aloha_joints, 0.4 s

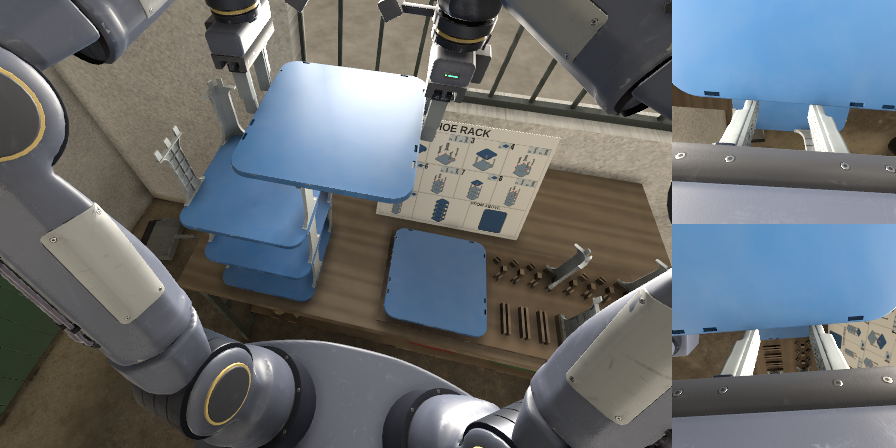R joints -29 31 7 63 -18 97 -54, 465 -34 505, -1 3 -100, 100 -1 -1, 50. L joints -9 17 2 70 -18 96 -81, 465 241 506, 0 -4 -100, -100 1 0, 50. Torso joints 573. Base. Camera 41 16 834, 53 12 -84, 22 -98 0
[-0.161, 0.295, 0.030, 1.219, -0.318, 1.682, -1.416, 0.45, -0.512, 0.541, 0.128, 1.100, -0.320, 1.697, -0.942, 0.45, 0.573, 0.000, 0.000, 0.000]

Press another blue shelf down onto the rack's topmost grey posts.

[0.052, 0.306, -0.040, 1.104, -0.291, 1.706, -1.709, 0.45, -0.678, 0.799, 0.154, 0.821, -0.312, 1.742, -0.788, 0.45, 0.573, 0.000, 0.000, -0.001]
